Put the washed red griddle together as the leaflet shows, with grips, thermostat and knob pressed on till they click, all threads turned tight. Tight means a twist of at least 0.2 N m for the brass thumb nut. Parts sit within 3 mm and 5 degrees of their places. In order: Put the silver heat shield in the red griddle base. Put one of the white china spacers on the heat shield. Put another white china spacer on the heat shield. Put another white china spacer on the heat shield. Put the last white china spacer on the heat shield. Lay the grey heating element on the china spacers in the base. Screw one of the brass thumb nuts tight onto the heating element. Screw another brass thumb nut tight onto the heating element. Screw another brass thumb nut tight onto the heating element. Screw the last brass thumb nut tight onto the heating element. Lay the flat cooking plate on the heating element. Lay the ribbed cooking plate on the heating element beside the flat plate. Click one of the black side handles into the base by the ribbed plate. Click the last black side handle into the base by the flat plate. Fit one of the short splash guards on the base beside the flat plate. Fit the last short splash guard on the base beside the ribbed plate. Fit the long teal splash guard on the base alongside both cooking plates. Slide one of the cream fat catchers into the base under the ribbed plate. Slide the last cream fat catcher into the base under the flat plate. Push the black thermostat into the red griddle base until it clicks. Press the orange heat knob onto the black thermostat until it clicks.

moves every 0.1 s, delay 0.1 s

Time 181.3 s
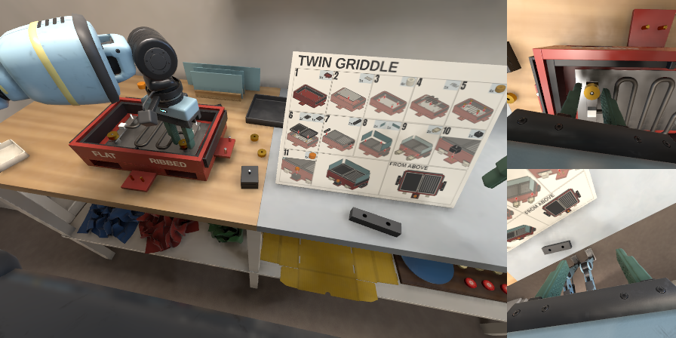C550 R599564291500600500591500458080e640528229 L455593348500600501407500536033e394532300 E510550

L501500500500554500500
L501500499500555501500
L501500500500556501500e500501500
L501500500500555500500
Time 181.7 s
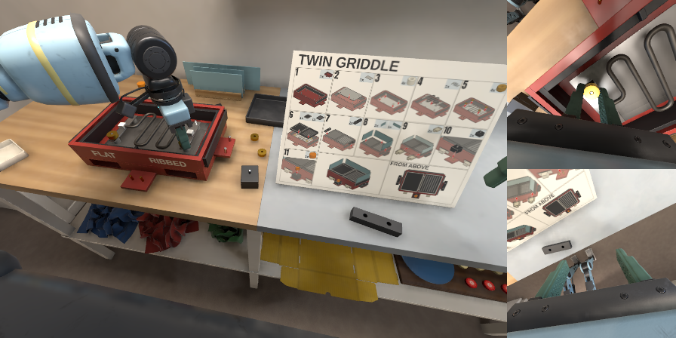C550 R599564291500600500591500458080e640528229 L455592348500600501457499590025e394533300 E510550

L501500500500555500500
L501500500500553500500e501501501
L501500500500539500500
L501500500500526501500
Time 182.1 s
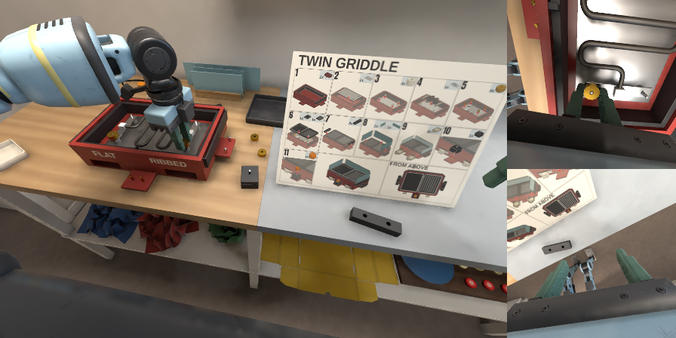C550 R599564291500600500591500458080e640528229 L455592348501600501536499593025e394534300 E510550

L501500500500520501500
L501500500500518500500
L501500500499518500500
L501500500499518500500
